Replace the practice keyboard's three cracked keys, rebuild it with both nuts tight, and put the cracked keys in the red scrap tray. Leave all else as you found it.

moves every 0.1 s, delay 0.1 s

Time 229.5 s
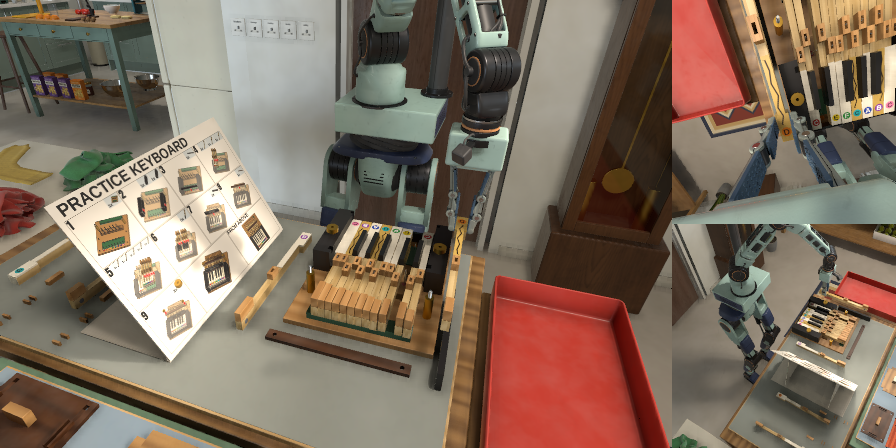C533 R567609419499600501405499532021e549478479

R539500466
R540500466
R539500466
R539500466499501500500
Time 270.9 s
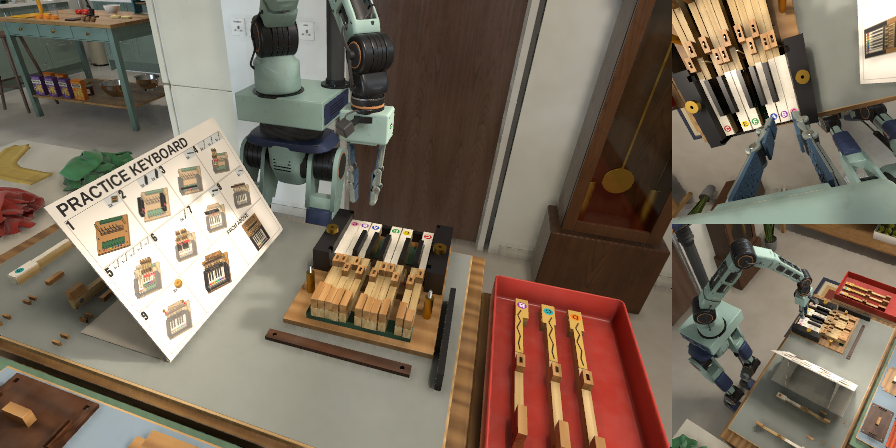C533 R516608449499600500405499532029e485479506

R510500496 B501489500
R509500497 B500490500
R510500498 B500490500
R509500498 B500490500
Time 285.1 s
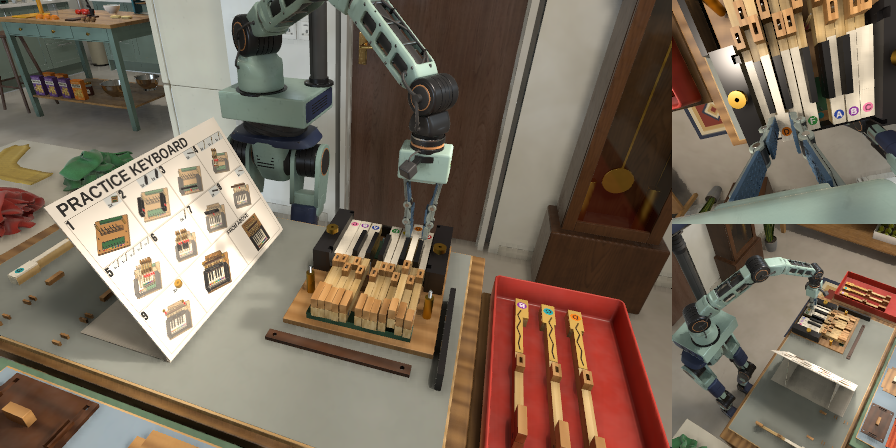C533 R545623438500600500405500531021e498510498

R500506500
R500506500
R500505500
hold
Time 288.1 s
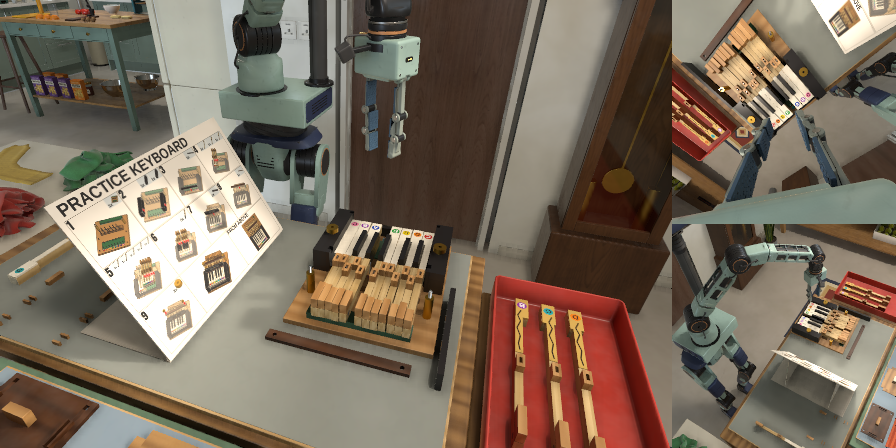C533 R520572436502600500433501574042e481480512

R448485496501519500500
R446489495501520500500
R445492496501520500500
R445494496501520500500
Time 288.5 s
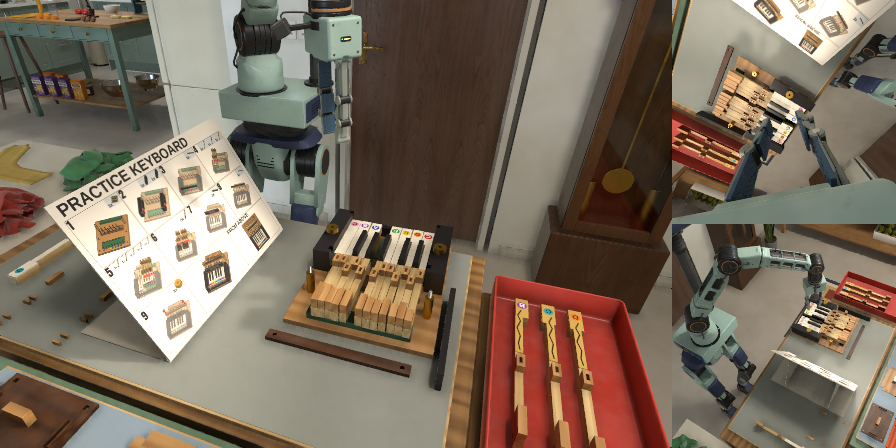C533 R495565434503600500462501592042e469473516

R445497495501521500500
R445499495501521500500
R445500496500522500500
R445500496500522500500
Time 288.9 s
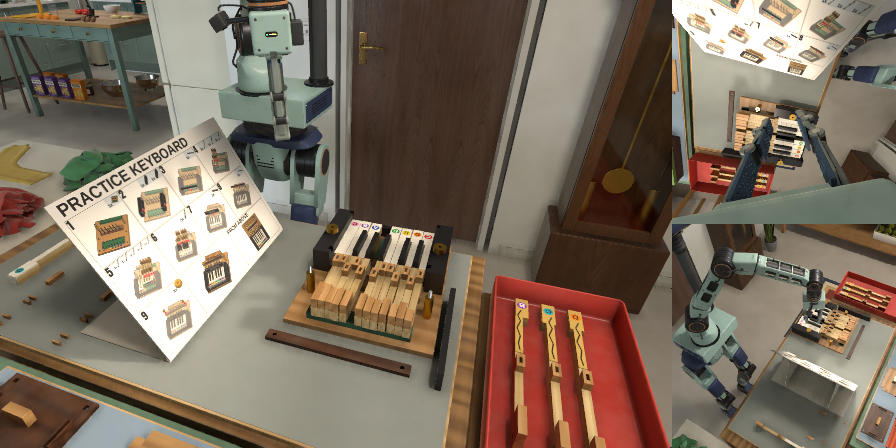C533 R471564433504600500493500600042e462471517

R444499496500522500500
R444500496500522500500
R445500496500522500500
R444500496500522500500
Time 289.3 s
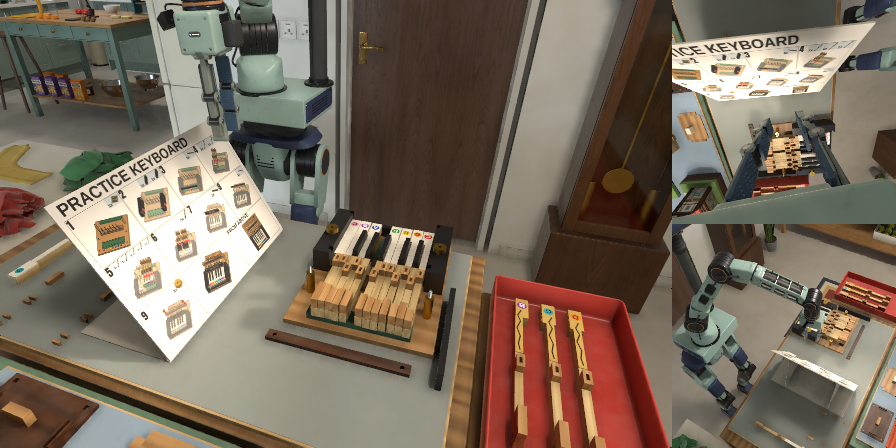C533 R446563431505600499526500596042e455471515

R444501495500522500500
R444501495500522500500
R445500496500522500500
R444501496499522500500
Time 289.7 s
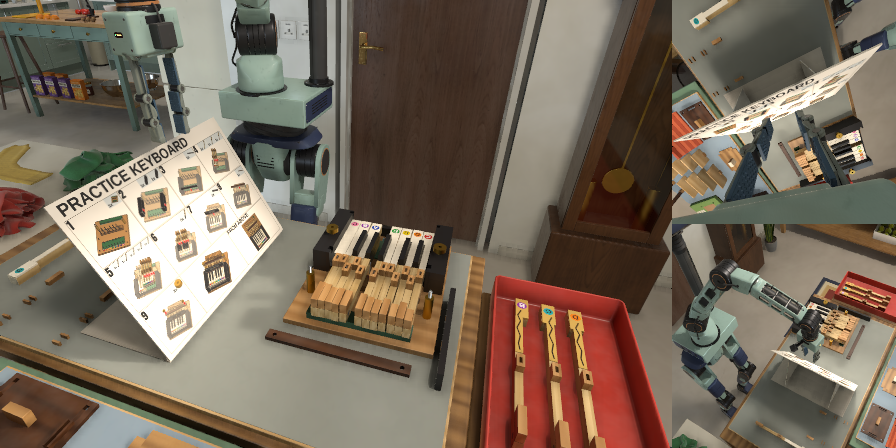C533 R426563429505600498553499585042e450473512

R445502496499521500500
R445503496499521500500
R445506496499521500500e482517483
R445509496499521500500e480519482
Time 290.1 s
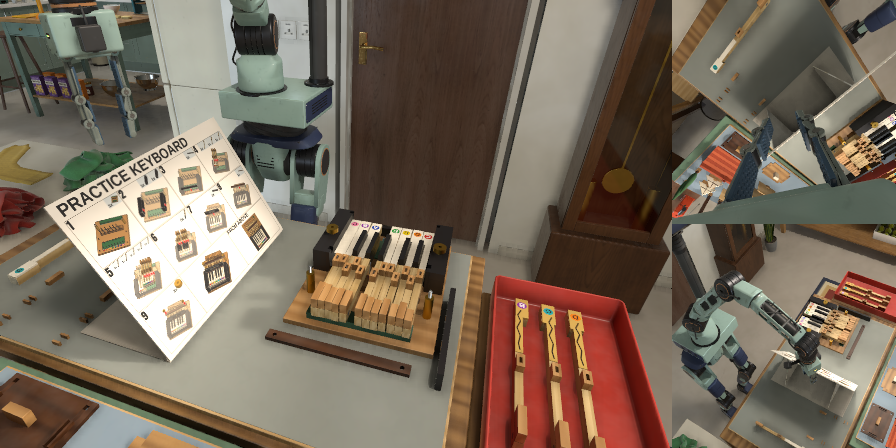C533 R398564428504600495580499560042e440480503

R446512496499521500500
R446515496499520500500
R448519496499519501500
R450524496499519501500
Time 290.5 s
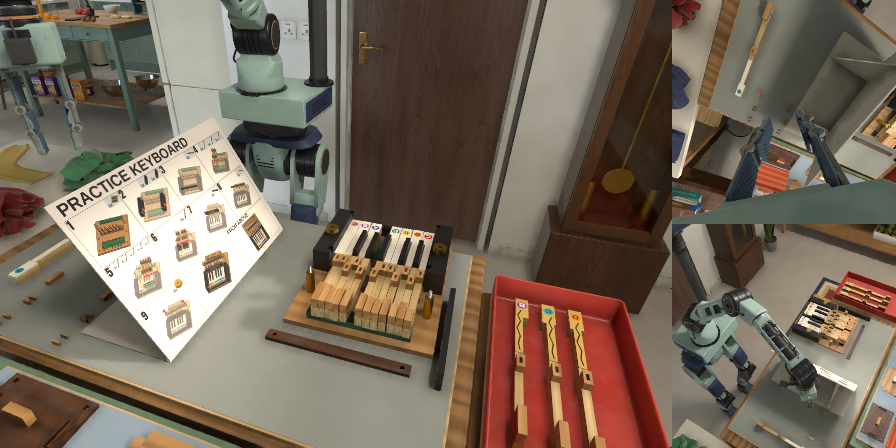C533 R378569426503600494593499536042e431488497

R454529497499519500500
R457534497499519500500
R461540497499518501500
R467544497499516501500
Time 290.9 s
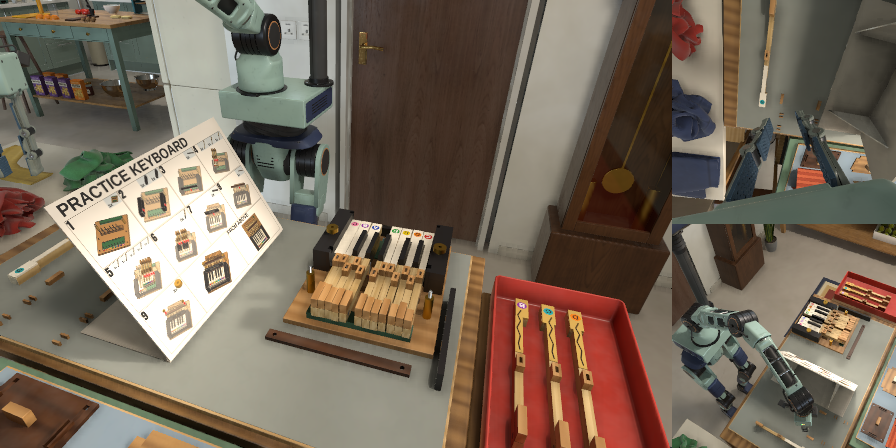C533 R357581425502600493600499507042e417502492

R474548497498516501500
R479551498498516501500
R486552498499515501500
R492552499499513500500
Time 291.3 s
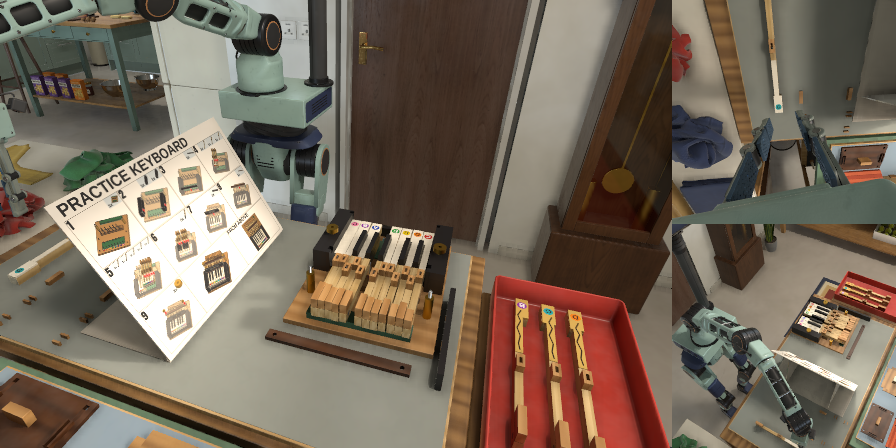C533 R345602424499600492599500483042e409517488

R496545499499509500500
R498533500499506501500
R500518499
hold
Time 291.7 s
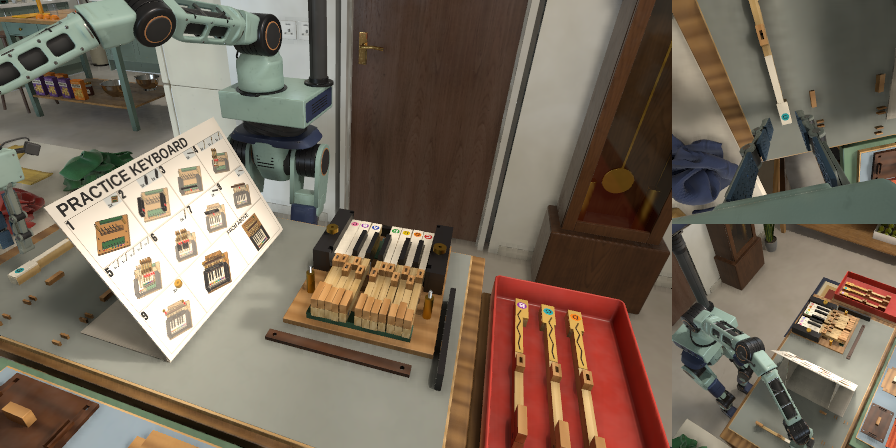C533 R342622424497600492595500468042e407528486

R500500500500500500500
hold
hold
R501507501
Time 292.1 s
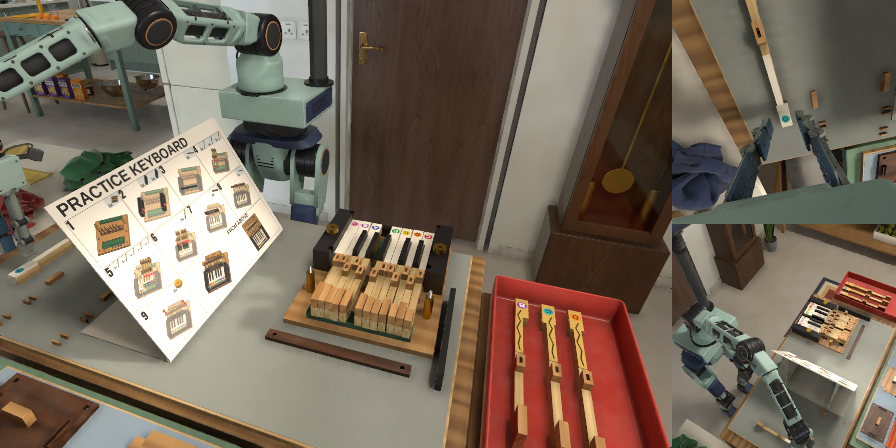C533 R342622423497600492595500468042e407528486

R501514501
R501517501500501500500
R500516501
R500515501
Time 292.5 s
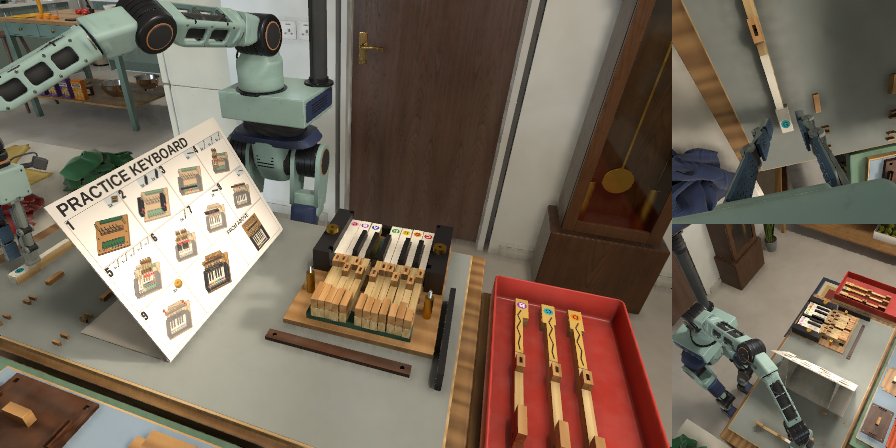C533 R343629424497600492594500467042e406531486

R500512500
R500507500
hold
hold
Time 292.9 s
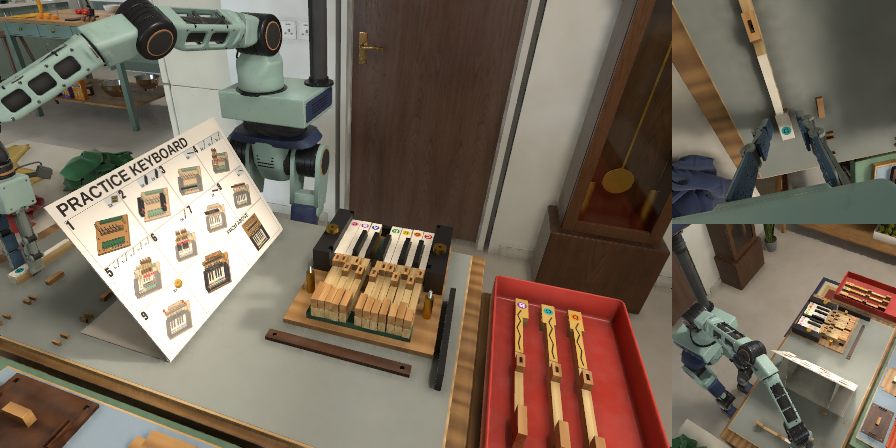C533 R343632424497600492594500467042e406533485

R500499500500500500467
hold
R500500500
hold
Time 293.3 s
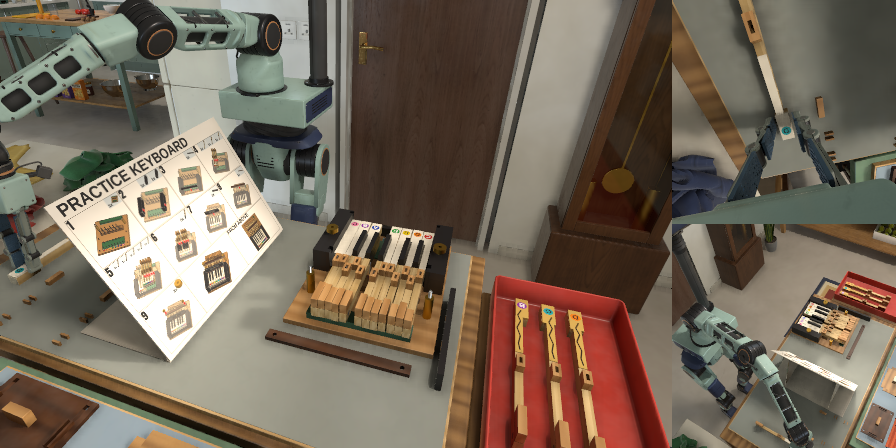C533 R343632424497600492594500467022e406533485

hold
hold
hold
hold
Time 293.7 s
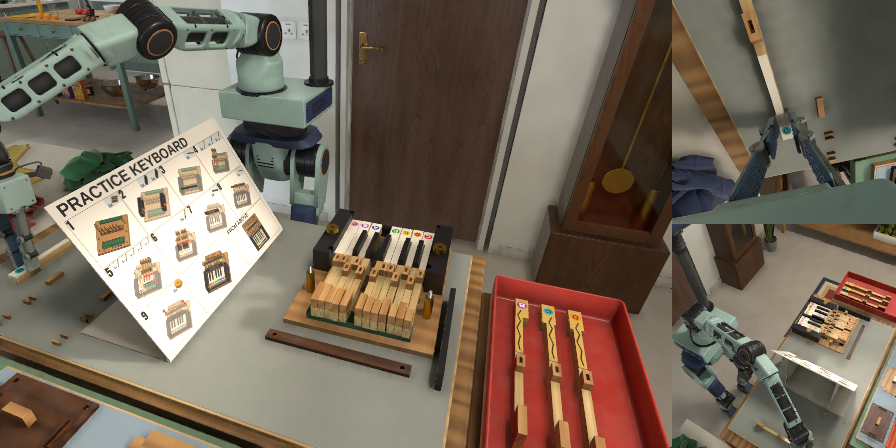C533 R343632424497600492594500467021e406533485

R500486500
R500470500
R501456500501497500500
R502452501501494500500
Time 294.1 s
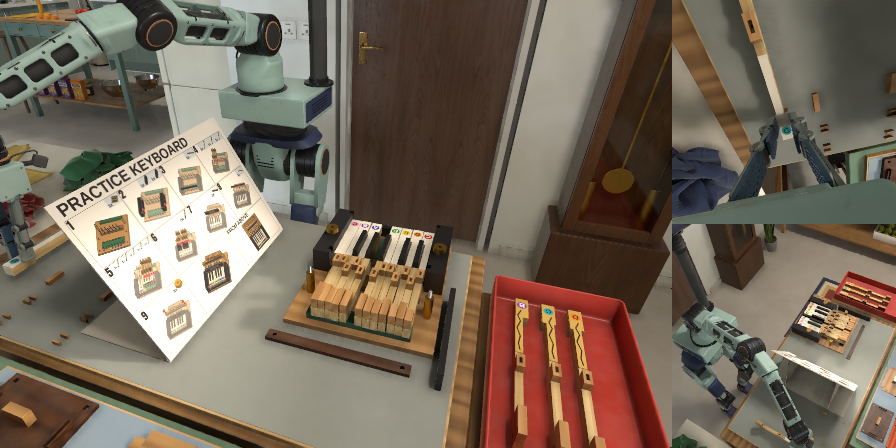C533 R343621424497600491595500468021e407526486

R504449500500490500500
R508447501501487500500
R513445501501484500500
R517448501501483500500
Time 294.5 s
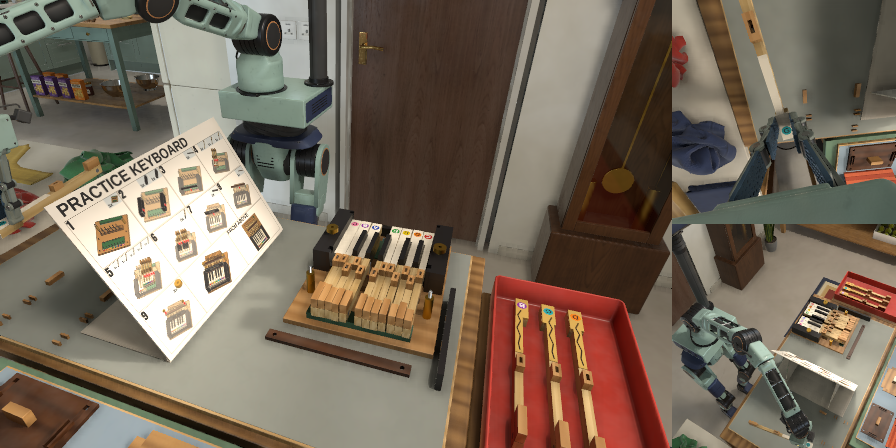C533 R346598424498600491599501487021e411512490

R523450502501483499500
R528453503501483499500e519471508
R534457504501482500500e524470509
R538461504501481500500e525470511
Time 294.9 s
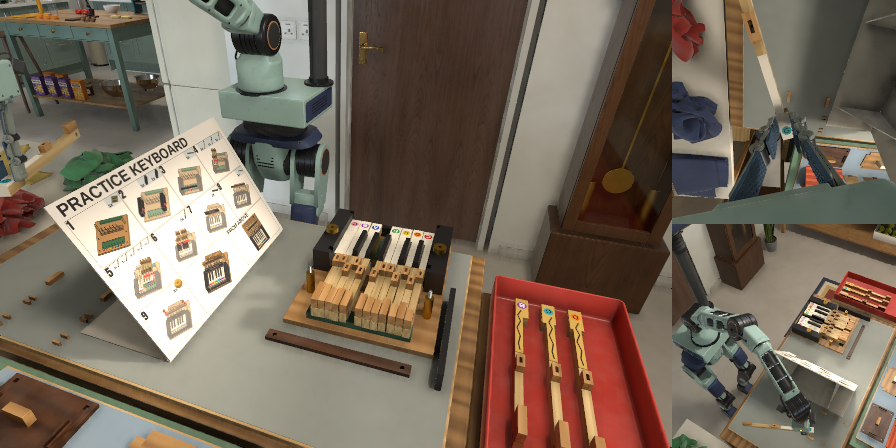C533 R358577426501600491599501514021e419498494

R543466504501480500500
R546470505501480499500
R550475505501480499500
R551478505501479500500
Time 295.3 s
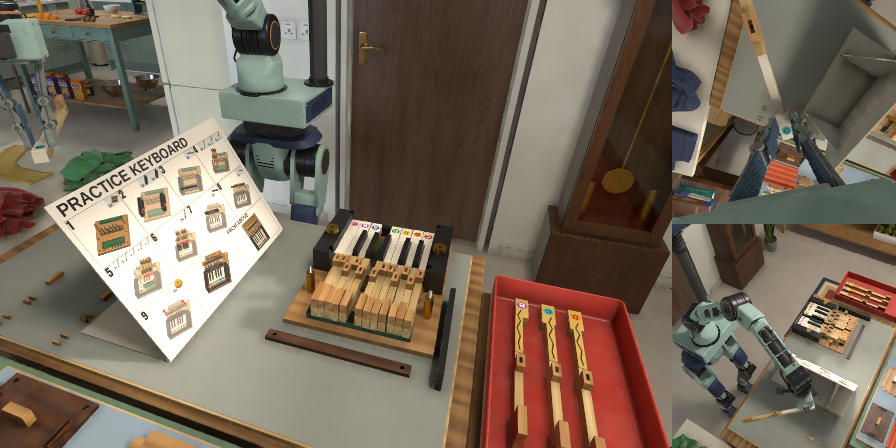C533 R378564428503600491590501543021e431485501

R552483505501478500500
R554486505501478500500
R555489506501478500500
R555492506501478499500
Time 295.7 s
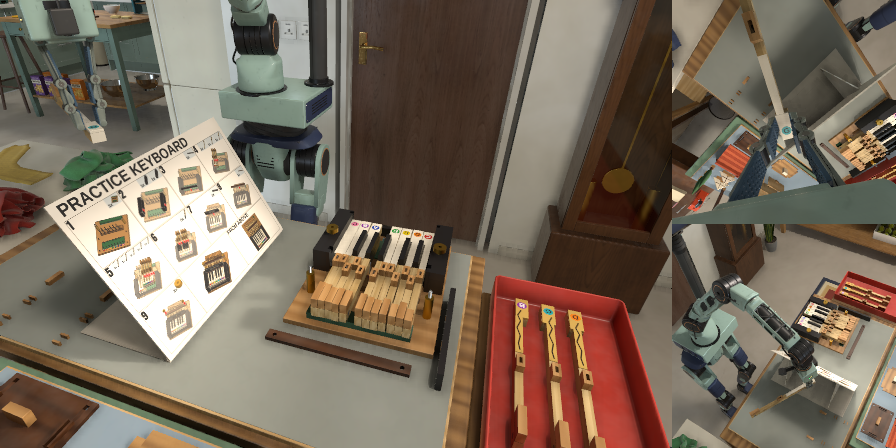C533 R401558430505600493571501570021e442475509

R555494506501477499500
R555496506501477500500
R555498506501477500500
R555499505501477500500
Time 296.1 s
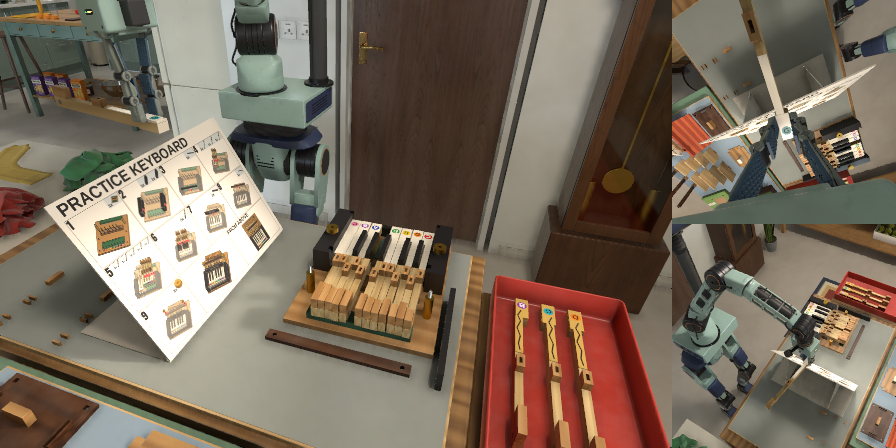C533 R425556433507600496543501590021e449470517

R555499505501477500500
R555500506500477500500
R555499506500478499500
R555500506501478500500
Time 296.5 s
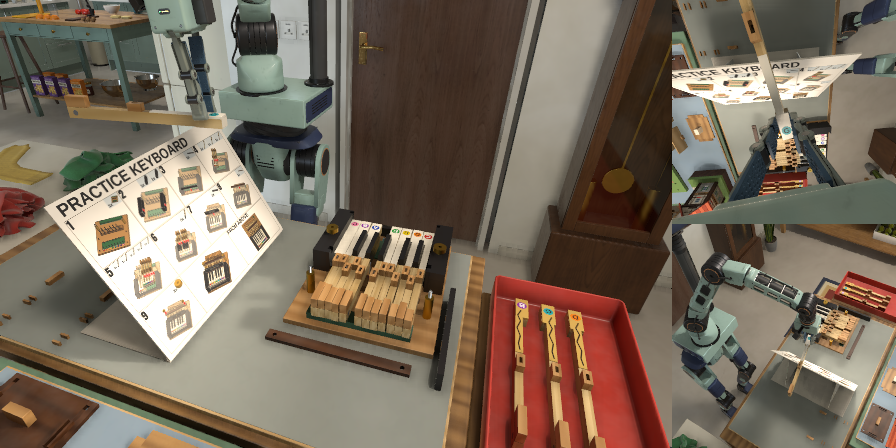C533 R449556435509600499509500600021e455468521

R555501506501477500500
R555502506500477500500
R555504506500478499500
R555507506500479499500
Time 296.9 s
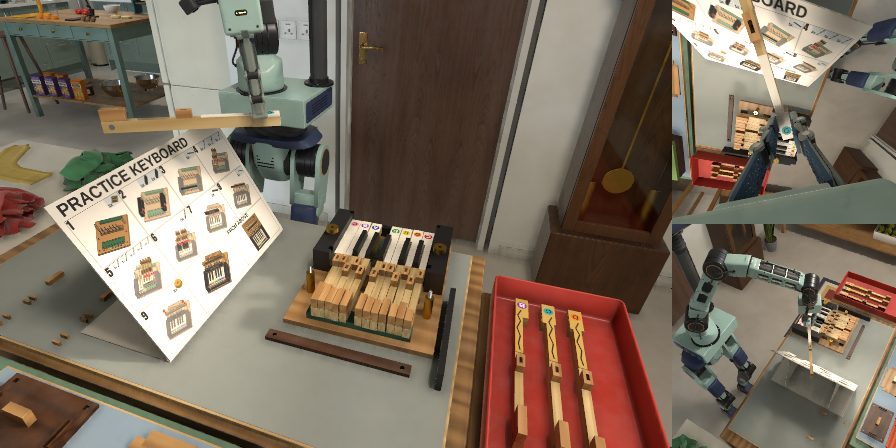C533 R470557437508600502479500598021e459468521

R555511506500478500500
R553513506500479500500
R552516505500480500500
R550521505500480500500
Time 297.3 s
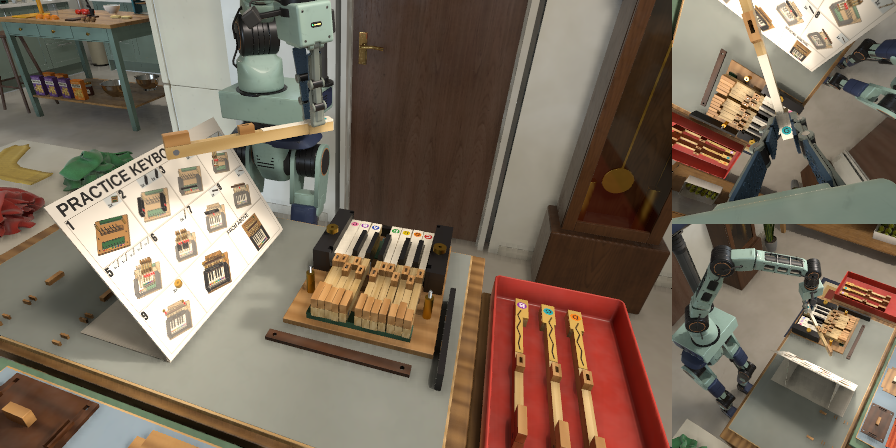C533 R496563440507600506445499584021e468471518

R548527505499480499500
R544531505499481499500
R539536505499482500500
R535542504500483500500
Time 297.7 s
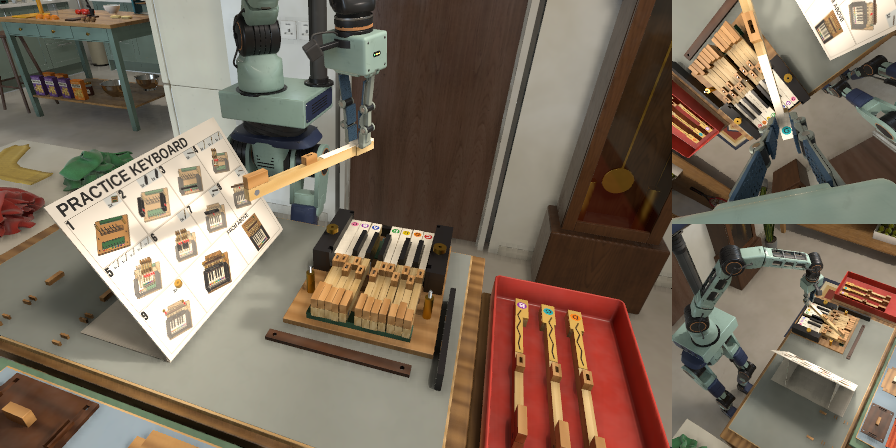C533 R516576442505600507423499564021e476478512

R529547503500483499500
R522550502499484499500
R515552502499485500500
R510552501499486500500
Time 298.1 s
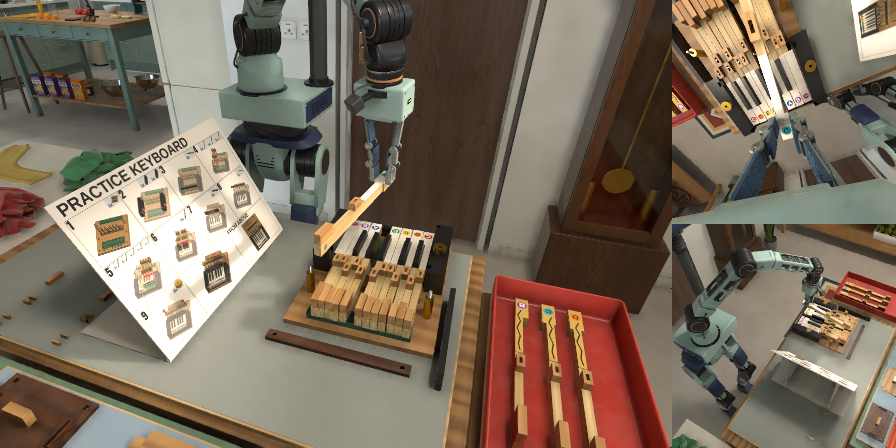C533 R526598443503600509410499543021e483489504

R506545501499489499500
R502536501499493500500
R500519500499497500500
hold
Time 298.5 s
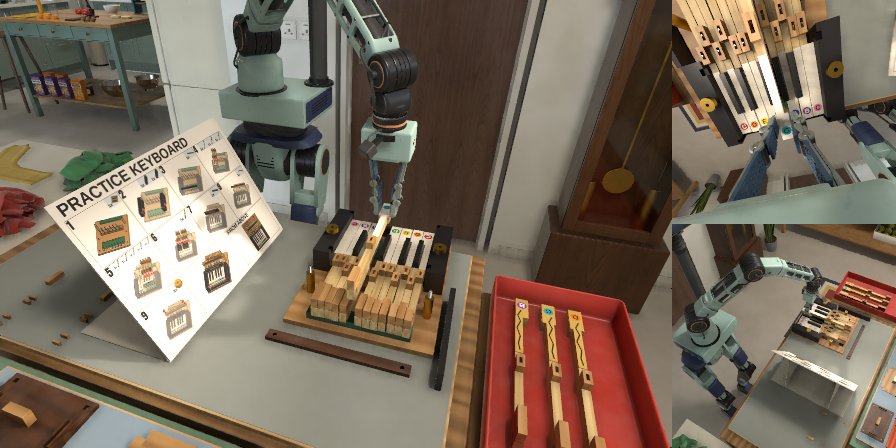C533 R528614443502600509405500531021e486496499

hold
hold
hold
hold
R500502500
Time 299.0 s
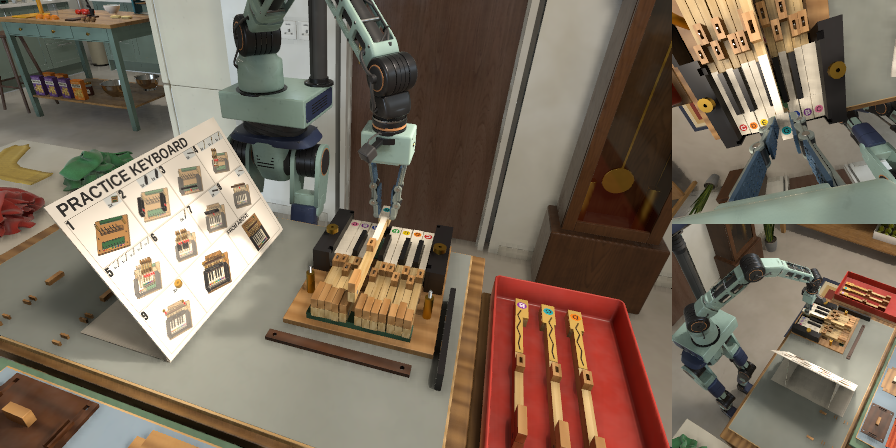C533 R528614443503600509405500531021e486496499

R501506500
R501508500
R500508500
R499505500499500500500
